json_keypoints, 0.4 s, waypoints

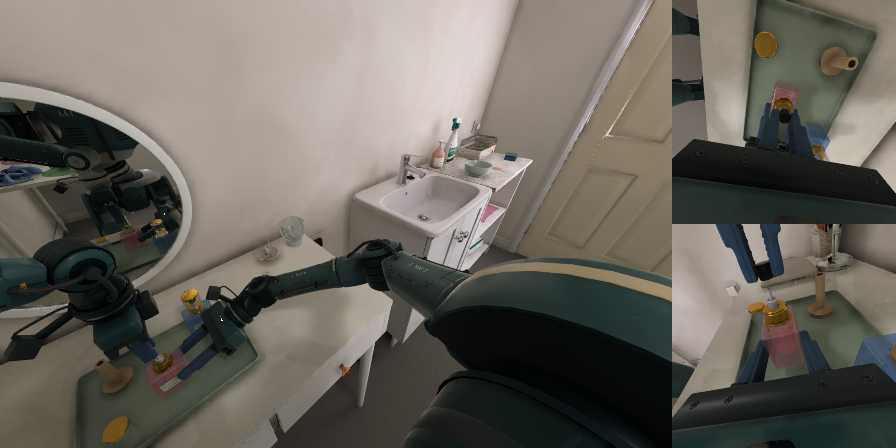R 490 40 45, -6 95 -30, 100 6 0, 44. L 488 69 131, 0 0 -100, 100 6 0, 15. Base. Camera 99 -56 550, 65 -53 -55, -63 -78 0
{"right": {"points": [496.6, -74.5, 81.5, 457.7, 37.7, 45.3, 521.3, 41.6, 45.2]}, "left": {"points": [488.7, 68.9, 251.4, 505.4, 69.7, 131.3, 470.9, 67.7, 131.5]}, "base": [0.0, 0.0, 0.000]}

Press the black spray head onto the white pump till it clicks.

{"right": {"points": [497.0, -74.9, 81.1, 462.3, 37.6, 45.6, 516.1, 41.1, 45.2]}, "left": {"points": [488.8, 59.0, 247.6, 497.7, 60.0, 127.5, 477.4, 58.8, 127.7]}, "base": [-0.3, 0.0, -0.001]}
